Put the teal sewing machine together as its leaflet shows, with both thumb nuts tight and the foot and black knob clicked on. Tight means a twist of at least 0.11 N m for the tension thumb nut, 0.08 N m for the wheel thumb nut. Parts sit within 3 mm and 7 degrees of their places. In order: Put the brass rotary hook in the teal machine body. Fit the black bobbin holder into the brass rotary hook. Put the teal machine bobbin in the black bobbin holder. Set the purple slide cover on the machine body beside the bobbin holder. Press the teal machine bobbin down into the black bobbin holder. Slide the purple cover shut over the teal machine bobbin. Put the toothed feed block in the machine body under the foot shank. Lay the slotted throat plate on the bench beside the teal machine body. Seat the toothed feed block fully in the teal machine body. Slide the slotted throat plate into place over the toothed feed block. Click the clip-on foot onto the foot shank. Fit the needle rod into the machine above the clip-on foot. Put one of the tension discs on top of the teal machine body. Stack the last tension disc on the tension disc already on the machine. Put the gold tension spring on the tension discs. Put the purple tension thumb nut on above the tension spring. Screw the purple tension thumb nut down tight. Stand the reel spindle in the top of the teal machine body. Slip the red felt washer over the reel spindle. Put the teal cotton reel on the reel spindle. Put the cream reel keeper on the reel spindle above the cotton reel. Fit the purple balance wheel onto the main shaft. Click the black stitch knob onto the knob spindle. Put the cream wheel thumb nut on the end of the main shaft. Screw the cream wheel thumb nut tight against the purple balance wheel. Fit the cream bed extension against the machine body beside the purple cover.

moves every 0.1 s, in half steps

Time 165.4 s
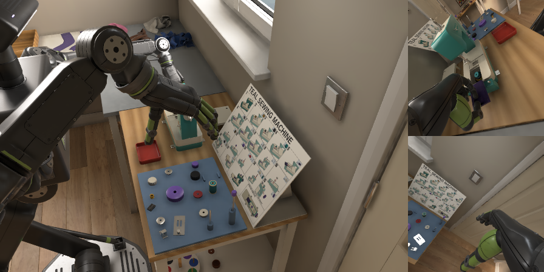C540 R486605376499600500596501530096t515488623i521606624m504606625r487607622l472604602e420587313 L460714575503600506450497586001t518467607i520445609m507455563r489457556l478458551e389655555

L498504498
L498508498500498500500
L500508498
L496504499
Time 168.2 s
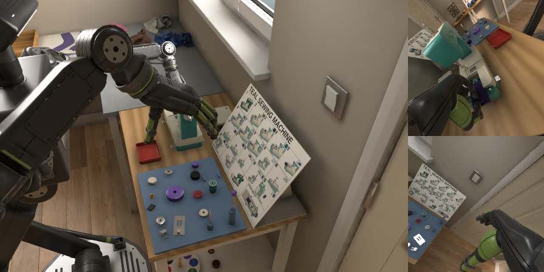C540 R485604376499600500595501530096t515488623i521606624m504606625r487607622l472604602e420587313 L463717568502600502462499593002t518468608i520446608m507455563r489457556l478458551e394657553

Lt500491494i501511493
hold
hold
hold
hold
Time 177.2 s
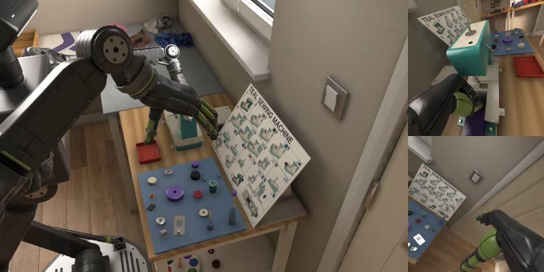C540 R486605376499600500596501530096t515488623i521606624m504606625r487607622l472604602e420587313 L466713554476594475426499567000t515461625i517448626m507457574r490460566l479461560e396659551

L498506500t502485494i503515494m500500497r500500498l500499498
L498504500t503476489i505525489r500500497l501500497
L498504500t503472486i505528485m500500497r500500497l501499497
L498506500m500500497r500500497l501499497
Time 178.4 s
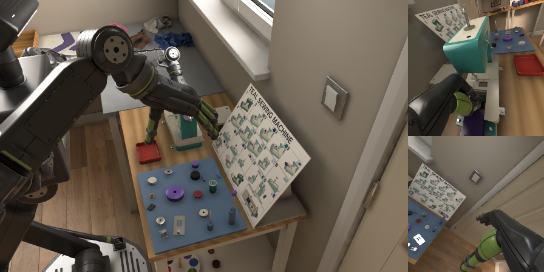C540 R486605376499600500596501530096t515488623i521606624m504606625r487607622l472604602e420587313 L466715554476594475426499567000t512460625i517450625m507456567r490459559l479459554e397660550

Lt505478492i503518492m500500504l500501503
Lt505474489i504524489m500500499r499499499l500500499
Li504523489m500500497r500500497
Lt505487495i501513495m500500497r500500497
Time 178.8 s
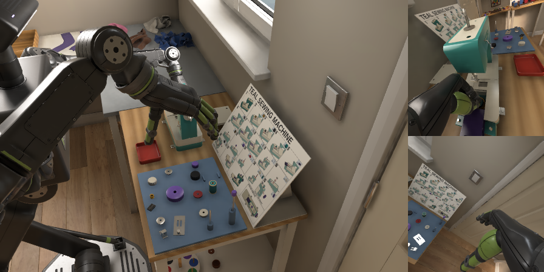C540 R486605376499600500596501530096t515488623i521606624m504606625r487607622l472604602e420587313 L466715554476594476426499567000t510456624i518452625m507456569r490459561l478460555e397660550

L498498500t505501501i499498501m499500500r500500501l501500500
L500500502m500500503r500500503l501500502
L502500502m500500504r500500504l501501503
L502500500m500500504r500501504l500501503
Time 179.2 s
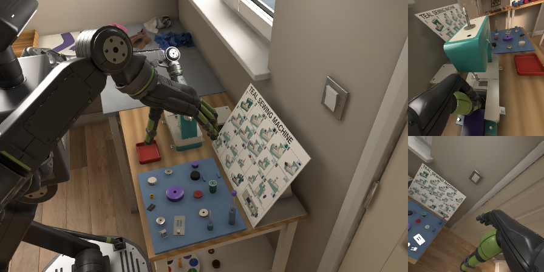C540 R486605376499600500596501530096t515488623i521606624m504606625r487607622l472604602e420587313 L466716554476594475426499567000t512460625i517450625m506456570r490459563l479460557e397660550

L504496501t503494498i500503499
hold
L502498500t503493498
Lt504491497i501506498r500500499
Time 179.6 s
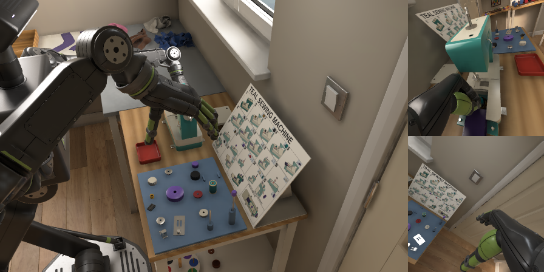C540 R486605376499600500596501530096t515488623i521606624m504606625r487607622l472604602e420587313 L467715554476594475426499567000t512460625i517450625m506456573r490460565l479461558e399660549

L502500500t504490497i501507497m500500499r500499498l500499499
Lm500500498
Lt503498500i500499500m500500499
L498498500m500500501r500500501l501500501
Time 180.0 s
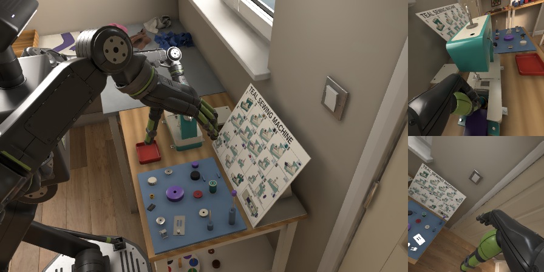C540 R486605376499600500596501530096t515488623i521606624m504606625r487607622l472604602e420587313 L467716555476594476426499567000t512460625i517452625m506456571r490459563l478460557e399660549

Lm500500502
Lr500501502
Lm500500501l500501501
Lm500500501
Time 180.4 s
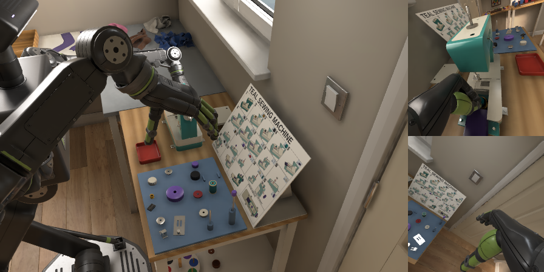C540 R486605376499600500596501530096t515488623i521606624m504606625r487607622l472604602e420587313 L467716555476594476426499567000t512461625i517451625m506456573r490460565l479461559e399660549

hold
hold
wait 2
Lr500500501
hold
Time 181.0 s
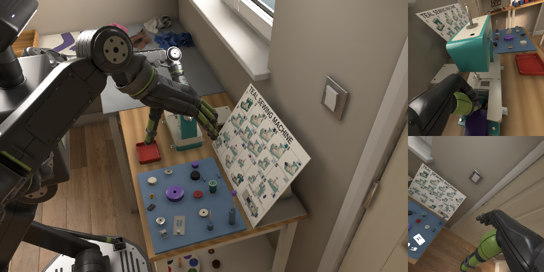C540 R486605376499600500596501530096t515488623i521606624m504606625r487607622l472604602e420587313 L467716555476594476426499567000t512461625i517451625m506456574r490460566l479461559e399660549

L498496500
L498490500
L496486499
L496482501
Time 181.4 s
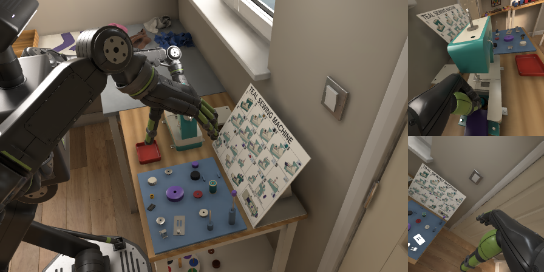C540 R486605376499600500596501530096t515488623i521606624m504606625r487607622l472604602e420587313 L467714555476594476426499567000t512461625i517451625m506456574r490460566l479461559e399659550

L496482501
L494482501
L494488501
hold
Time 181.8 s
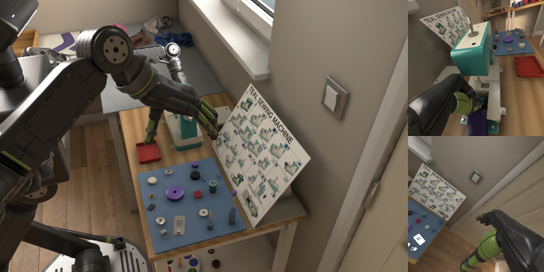C540 R486604376499600500596501530096t515488623i521606624m504606625r487607622l472604602e420587313 L466711555476594476426499567000t512461625i517451625m506456574r490460566l479461559e397659551

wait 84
Lt503496499
Li500501500
Lt503495499
Lt504483494i502513495m500500499r500499498l500499499
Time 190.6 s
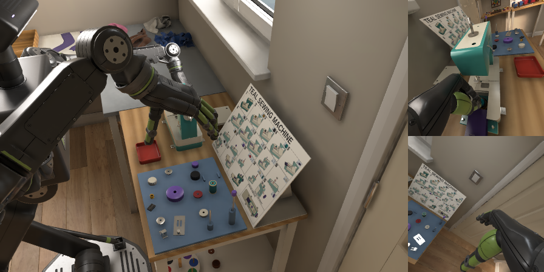C540 R486605376499600500596501530096t515488623i521606624m504606625r487607622l472604602e420587313 L466711555476594476426499567000t512459625i517449626m506456574r490460566l479461559e397659551

Lt505474489i504524489m500500497r500500497l501500497
Li504523489l501500497
Lt504499500i500499500m500500497r500500497l500500497
Li499497501m500500499r500499499l500499500
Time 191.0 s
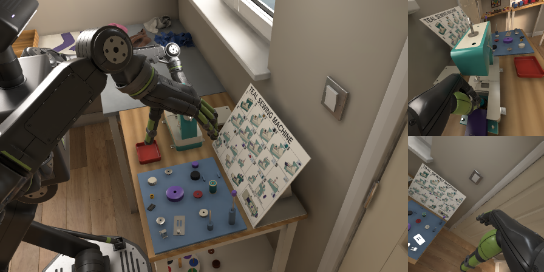C540 R486605376499600500596501530096t515488623i521606624m504606625r487607622l472604602e420587313 L466711555476594475426499567000t510457624i518451625m506456571r491460563l479461556e397659551

Lt506489496i501509496m500500501r499499500
Lt507470486i505529485m500500497r499499498l500499499
Lt506472487i505528486l500500498
Lt507472487i505527486r500500497l500500498
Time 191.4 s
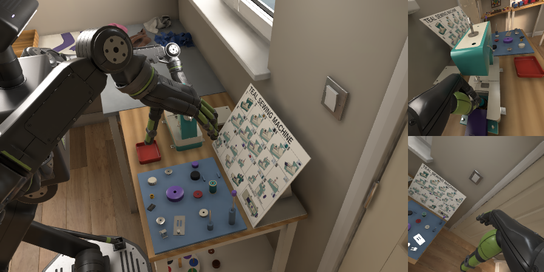C540 R486605376499600500596501530096t515488623i521606624m504606625r487607622l472604602e420587313 L466711555476594476426499567000t508450621i519459622m506456568r490459561l478460555e397659551

L497496503503502495500t507496499i500503499m500500497r500499497l500499498
L494494509506506489500t507509504i498488505m500500501r500499500l501500500
L491494514510512484500m500501503r500500503l501501503
L490492518513518478500t507507503m500501505r500501505l501501504
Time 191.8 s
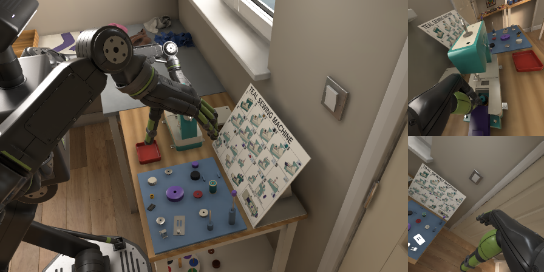C540 R486605376499600500596501530096t515488623i521606624m504606625r487607622l472604602e420587313 L466711558484597482431502572000t508452622i518457623m506456569r490459562l479460556e394659552

L487492522516520475500m500500505r500501504l500501504
L487494524516520473500r500500503
L489494524516520473500m500500502r500500502
L487498522516522473500m500500501l500500501
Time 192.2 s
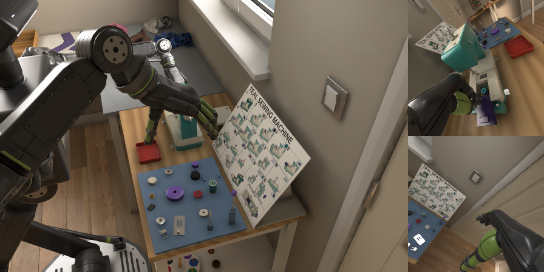C540 R486604376499600500596501530096t515488623i521606624m504606625r487607622l472604602e420587313 L464710563500600494442505581000t508452622i518457623m506456573r490459565l479461559e387658554

L487500522516522473500m500500501
L487502524514520472500
L489502524514520472500
L487502524516520475500
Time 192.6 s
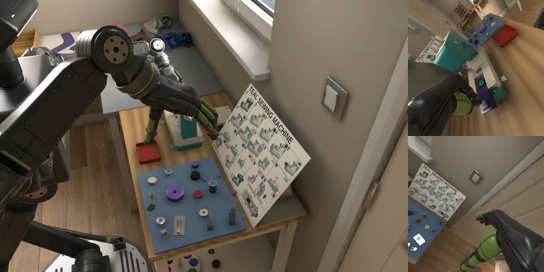C540 R486605376499600500596501530096t515488623i521606624m504606625r487607622l472604602e420587313 L462711569523597505458505591000t508452622i518457623m506456574r490459566l478461559e380659556

L490500518513518478500
L493500515510512484500
L494500509506506491500
hold
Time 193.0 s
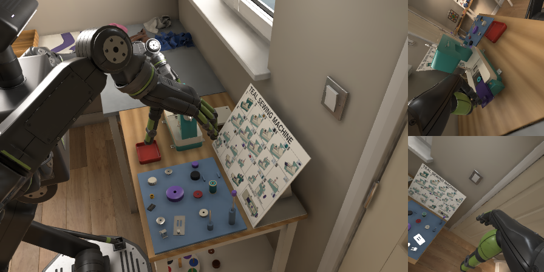C540 R486604376499600500596501530096t515488623i521606624m504606625r487607622l472604602e420587313 L461711572533594509466503594000t508452622i518457623m506456574r490459566l478461559e377659556

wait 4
L500498498
hold
hold
hold
L498496498t505505503i498491503
Lt504511504i498487504
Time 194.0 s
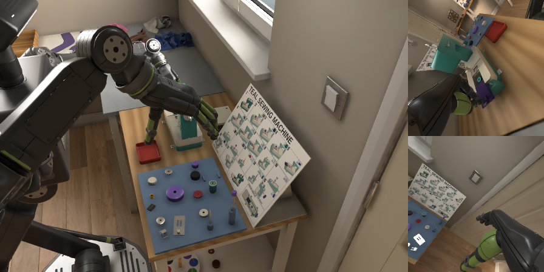C540 R486604376499600500596501530096t515488623i521606624m504606625r487607622l472604602e420587313 L462711572533594509466503594000t507452622i518457623m506456574r490459566l478461559e377659556

Lt501528505i496465506
Lt504541504i496453504
Lt505550499i498448498
Lt506536497i500466495
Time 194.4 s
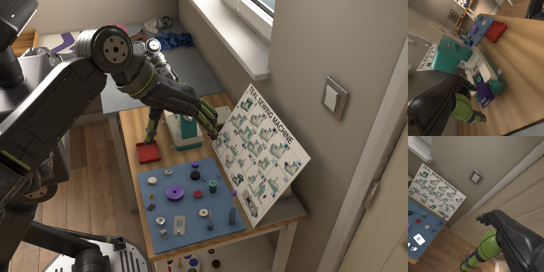C540 R486604376499600500596501530096t515488623i521606624m504606625r487607622l472604602e420587313 L462711572533594509466503594040t511490627i514414628m506456574r490459566l478461559e377659556

Lt505522496
Li501492498
hold
hold
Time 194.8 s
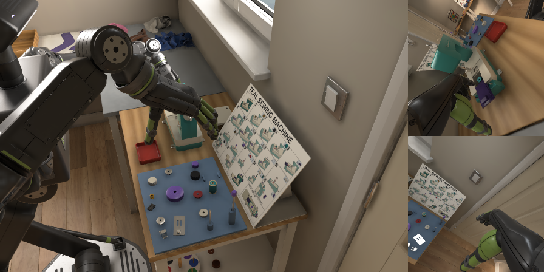C540 R486604376499600500596501530096t515488623i521606624m504606625r487607622l472604602e420587313 L462711572533594509466503594071t515512623i515395624m506456574r490459566l478461559e377659556

Lt500485501i500511501
Lt500483499i500516500
Lt499484497i499516497
Lt500489490i500513487
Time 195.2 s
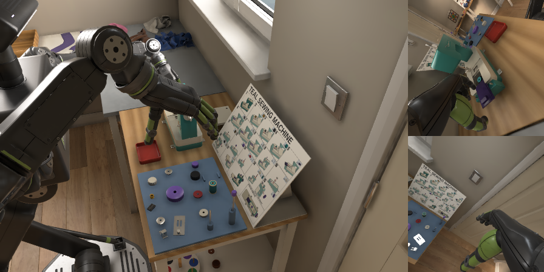C540 R486604376499600500596501530096t515488623i521606624m504606625r487607622l472604602e420587313 L462711572533594509466503594045t515494622i515412623m506456574r490459566l478461559e377659556

Lt501489484i501512483
Lt501490486i501510487
Lt500489491i501510494
Lt500490497i501510499
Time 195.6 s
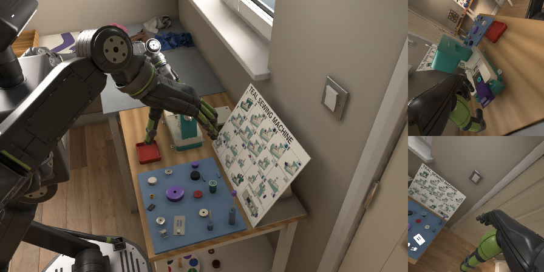C540 R486604376499600500596501530096t515488623i521606624m504606625r487607622l472604602e420587313 L462711572533594509466503594024t516481607i516427608m506456574r490459566l478461559e377659556

Lt501490500i501505500
Lt501493500i501505500
Lt500503499i500502499
Lt500500498i501507497m500500498r500500498l501500498
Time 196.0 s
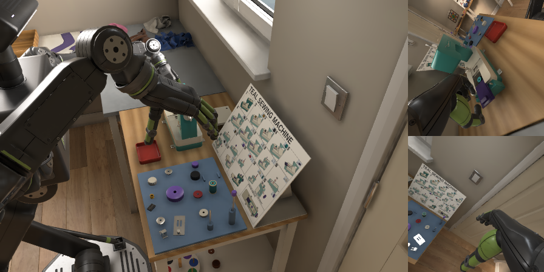C540 R486604376499600500596501530096t515488623i521606624m504606625r487607622l472604602e420587313 L462711572533594509466503594016t517475606i517433607m506456574r490459566l478461559e377659556

Lt500500499i500502500m500500501r500500501l501500500
Lt500498501m500500501r500500501
L498498500t500500501i500500501m500500501r500500501l500500501
Lt501495499i501506498m500500498r500500498l500500499
L498502500t501498500i500499500m500500499r500501500l500500501
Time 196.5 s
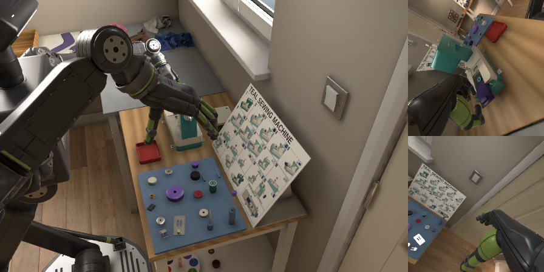C540 R486604376499600500596501530096t515488623i521606624m504606625r487607622l472604602e420587313 L461711572533594509466503594012t517474606i518436607m506456574r490460566l479461559e377659556

L498506498m500500501
L498510498t500501501r500500501l500500501
L498512500m500500501
L498510500
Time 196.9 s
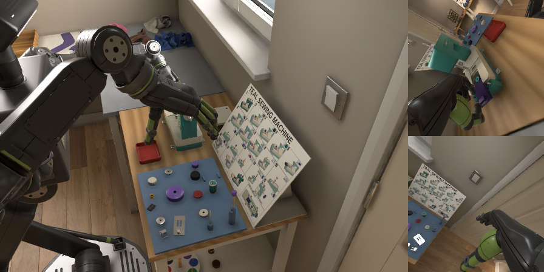C540 R486604376499600500596501530096t515488623i521606624m504606625r487607622l472604602e420587313 L461713572533594509466503594012t518472607i518434607m506457575r490460566l479461560e377660556

hold
hold
hold
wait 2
L500508500
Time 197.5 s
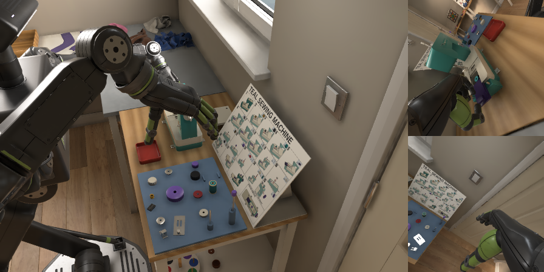C540 R486604376499600500596501530096t515488623i521606624m504606625r487607622l472604602e420587313 L461714572533594509466503594012t518472607i518433607m506457574r490460566l479461560e377661555

L500516500498500500500
L498518498
L498512498
L498506498
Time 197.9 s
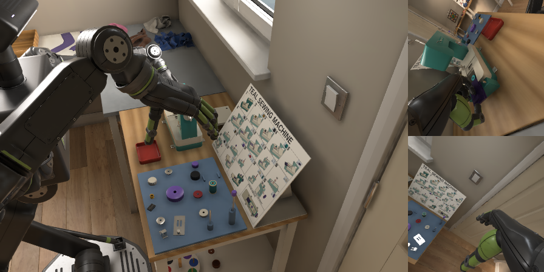C540 R486605376499600500596501530096t515488623i521606624m504606625r487607622l472604602e420587313 L462718572533594508466504594012t518472607i518433607m506457574r490460566l479461560e378662554

hold
hold
Lt500495500i500505501
hold
hold
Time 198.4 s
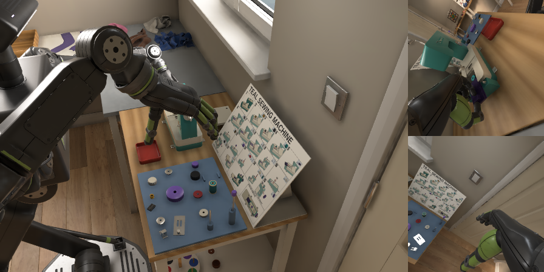C540 R486604376499600500596501530096t515488623i521606624m504606625r487607622l472604602e420587313 L462718572533594508466504594007t518469607i518437608m506457574r490460566l479461560e378662554

Li501505500
Lt500499500i501506500
Lt500499500
Lt500498500
Lt500497500i500500499
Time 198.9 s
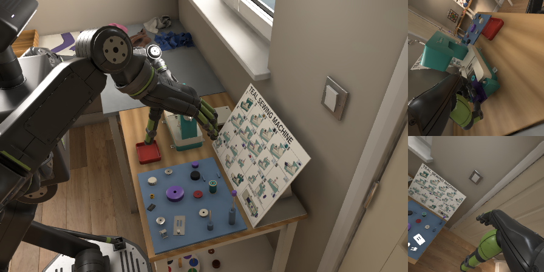C540 R486605376499600500596501530096t515488623i521606624m504606625r487607622l472604602e420587313 L462718572533594508466504594002t518466607i519442608m506457574r490460566l479461560e378662554

Lt500499498i500503498
Lt500495496i501508496m500500497r500500498l500500498
Lt501491494i502512493r500500497l501500497
Lt501491496i502511495m500500497
Lt500495498i501506497m500500497r500500497l501499497
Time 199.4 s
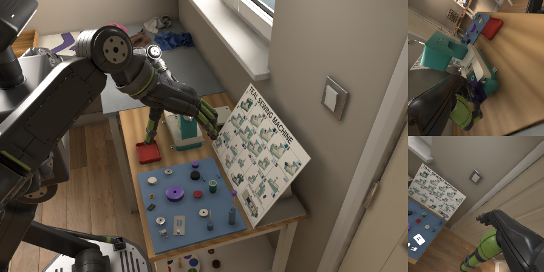C540 R486605376499600500596501530096t515488623i521606624m504606625r487607622l472604602e420587313 L461718572533594508466504594001t518466606i518443608m506457572r490460564l479461558e378662554

Lt501496498m500500497r500500497
Lm500500497l501500498
Li501505497m500500497r500500497l500500498
Lt500496498m500500497l500500498
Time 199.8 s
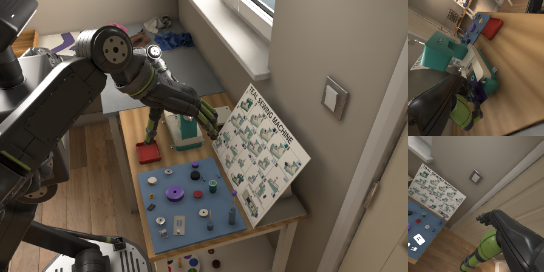C540 R486605376499600500596501530096t515488623i521606624m504606625r487607622l472604602e420587313 L461718572533594508466504594001t518466606i518443608m506456567r490460560l479460554e378662554

L500498500m500500497r500499497l500500498
L503496497504502501500m500500497l500499498
L504496493508506502500e501490504
L504496489508506502500m500499498r499499498
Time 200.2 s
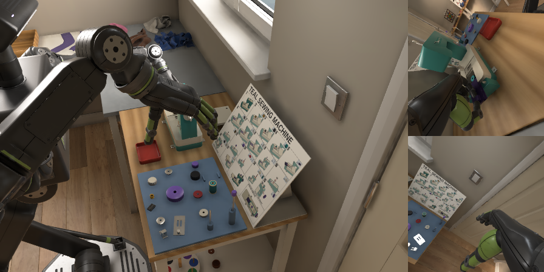C540 R486604376499600500596501530096t515488623i521606624m504606625r487607622l472604602e420587313 L462718571532594510469500595001t518466606i518443608m506456564r490459558l479459552e378661555

L504496489
L503498488500500500500r500499499l500499499
L503498488
L503498488r500498499
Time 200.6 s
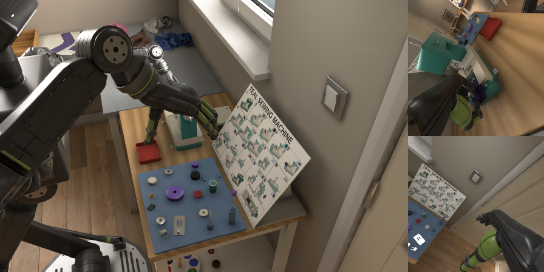C540 R486605376499600500596501530096t515488623i521606624m504606625r487607622l472604602e420587313 L463718569532594511469500595002t518466606i518443608m506455563r490458556l478458551e378661555

L503498488
L501498488
L500498490
L502498490
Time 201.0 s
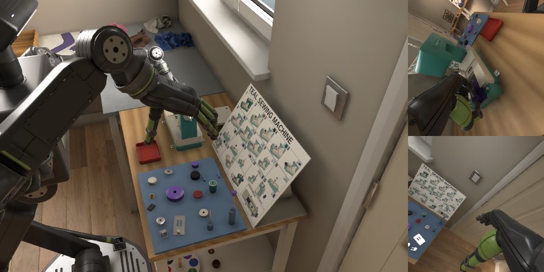C540 R486604376499600500596501530096t515488623i521606624m504606625r487607622l472604602e420587313 L463718567532594511469500595002t518466606i518443608m506455563r490457556l478458551e377662555

L503498488
L503498488
L503498488
L503498488
